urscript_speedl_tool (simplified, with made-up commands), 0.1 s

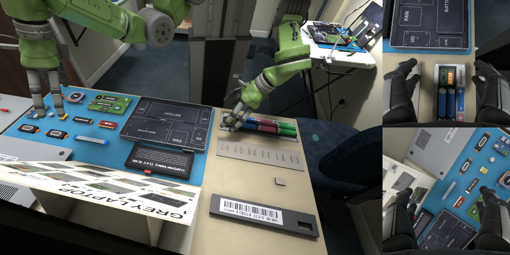R -364 309 369, -20 96 -18, -39 9 92, 126, tips 18 -74 147, 18 74 147, -18 74 147, -18 -74 147. L 141 454 453, -49 87 10, 20 0 98, 113, tips 18 63 147, 18 -66 147, -18 -65 147, -18 65 147. Base. Camera 1337, 0 76 64, 100 -1 0

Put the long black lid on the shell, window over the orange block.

right: speedl(in_tool([0.000, 0.000, 0.000, 0.00, 0.00, 0.00]), a=5)
right: rq_move(0)
right: set_thumb([0.000, 0.000, 0.000])
right: set_index([0.000, 0.000, 0.000])
right: set_middle([0.000, 0.000, 0.000])
right: set_ring([0.000, 0.000, 0.000])
left: speedl(in_tool([-0.067, -0.201, -0.038, -0.04, -0.31, -0.02]), a=5)
left: rq_move(55)
left: set_thumb([0.000, 0.000, 0.000])
left: set_index([0.000, 0.045, 0.002])
left: set_middle([0.000, 0.045, 0.000])
left: set_ring([0.000, -0.036, 0.001])
set_base([0.000, 0.000, 0.00])
